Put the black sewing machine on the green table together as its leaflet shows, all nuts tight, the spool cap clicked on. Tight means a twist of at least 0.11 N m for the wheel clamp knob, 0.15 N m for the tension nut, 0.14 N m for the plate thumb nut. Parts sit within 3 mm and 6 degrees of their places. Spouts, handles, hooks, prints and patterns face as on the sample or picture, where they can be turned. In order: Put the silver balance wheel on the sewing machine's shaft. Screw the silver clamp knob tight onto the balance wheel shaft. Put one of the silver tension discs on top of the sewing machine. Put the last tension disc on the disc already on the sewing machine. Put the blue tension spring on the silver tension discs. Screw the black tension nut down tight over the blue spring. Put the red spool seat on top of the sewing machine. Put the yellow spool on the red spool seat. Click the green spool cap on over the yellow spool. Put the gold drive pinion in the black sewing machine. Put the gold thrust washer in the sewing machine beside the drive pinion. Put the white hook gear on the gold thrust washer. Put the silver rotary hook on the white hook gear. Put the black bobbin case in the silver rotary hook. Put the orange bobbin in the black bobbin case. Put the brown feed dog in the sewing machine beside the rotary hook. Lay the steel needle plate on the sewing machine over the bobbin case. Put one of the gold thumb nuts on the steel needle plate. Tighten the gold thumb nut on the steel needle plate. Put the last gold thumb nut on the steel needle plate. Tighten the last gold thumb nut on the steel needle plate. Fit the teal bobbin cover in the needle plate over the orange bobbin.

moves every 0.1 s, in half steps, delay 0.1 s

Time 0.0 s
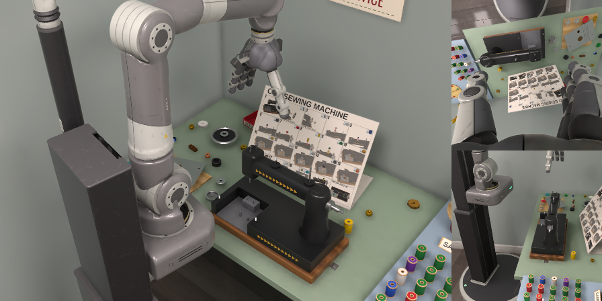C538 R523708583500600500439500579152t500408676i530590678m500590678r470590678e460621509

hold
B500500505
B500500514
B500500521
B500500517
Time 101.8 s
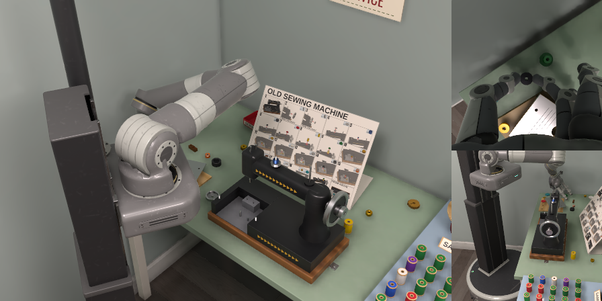C538 R427816668492594534597500524023t500475676i530604672m500522677r470604673e507705601

R542438466500474500500
R556438452500470500500i500497501
R563440445500468500500
R566442443498468500500
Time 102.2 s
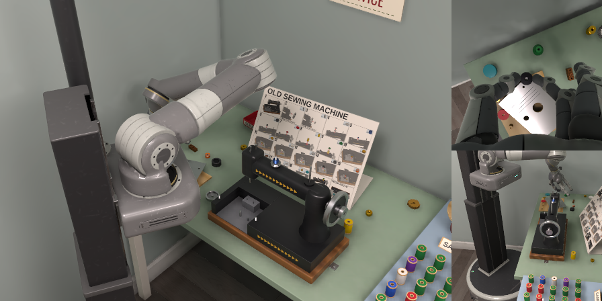C538 R436803660486594532591499543023t500475676i530598675m500522677r470603673e518693592

R568444442498470500500i500497501
R568446442498470500500e554446415
R568446440498470500500
R568446440498470502500
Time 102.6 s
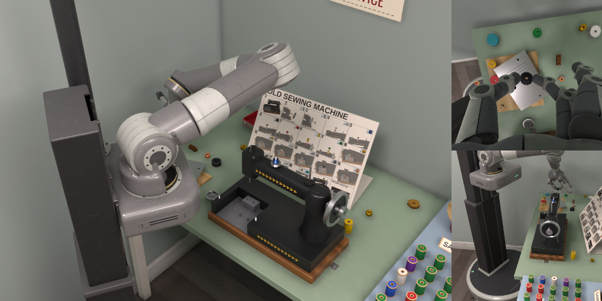C538 R451790647479594527578499562023t500475676i530595676m500522677r470603673e531679575

R568444442500470502500
R570446442500470500500e532464398
R570446442498470500500e528474397
R568446442498470500500
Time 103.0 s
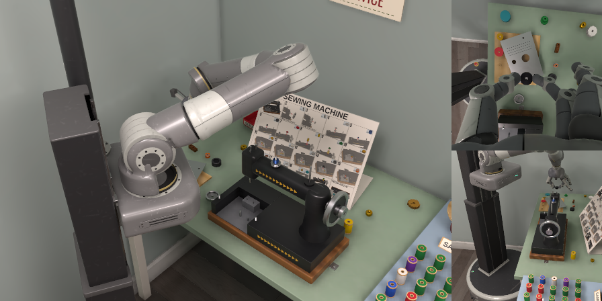C538 R466778633474594523562499578023t500475676i530595676m500522677r470603673e539668552

R568446442498470502500
R569446444498470502500
R569446444500470500500e504488408
R570446442500470500500e500492411
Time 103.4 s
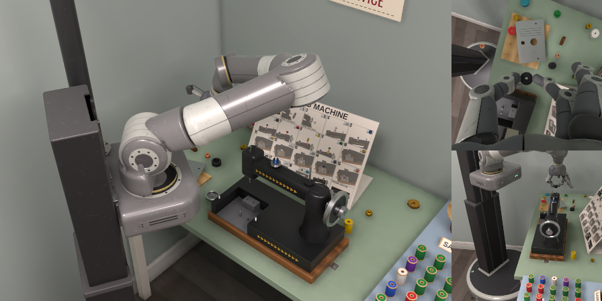C538 R481766620469594516543499590023t500475676i530595676m500522677r470603673e542663530

R568446442498470500500e494488420
R570446442498470500500
R570448442498470502500
R570448442498470502500
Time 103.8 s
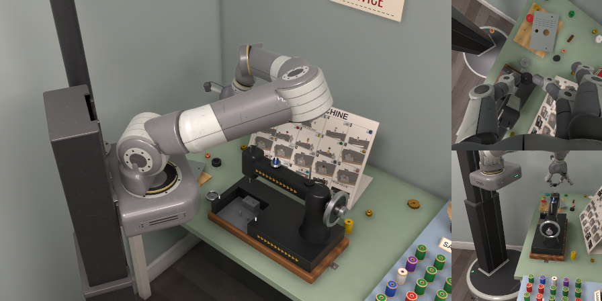C538 R497754607467594509521498598023t500475676i530595676m500522677r470603673e541660511

R572452442498468500500
R574458441498468500500e480480458
R576470441498468500500e484486463
R578486441498470500500e486490472
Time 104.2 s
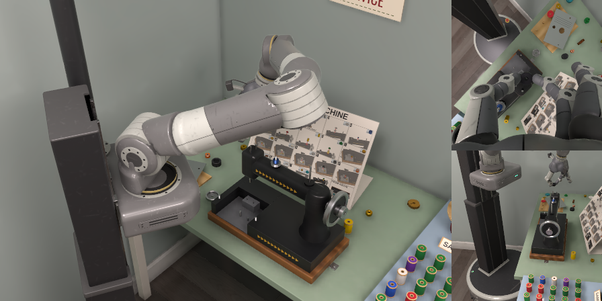C538 R512744593465594500497499600023t500475676i530595676m500522677r470603673e536655498

R573500447498472500500
R564510453498476500500
R555516462500480498500
R545516471500484498500
